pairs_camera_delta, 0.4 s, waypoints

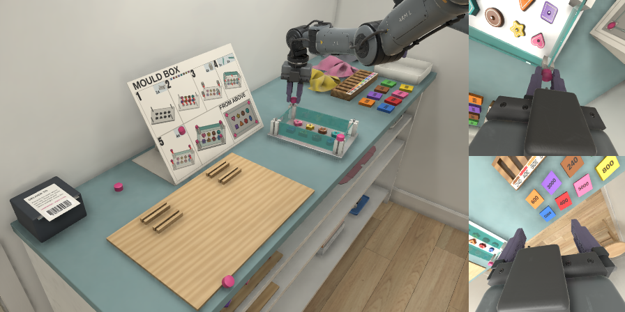R 562 -361 1342, -1 82 57, 93 -21 31, 94. L 206 -200 1298, 0 83 56, -95 -17 25, 22. Base. Camera 655, 1 -82 -57

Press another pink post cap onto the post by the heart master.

R: position x=+0 y=+0 z=+0 | L: position x=+1 y=+5 z=+3 grip=-22 | base forward=+0 left=+0 turn_left=+0.0
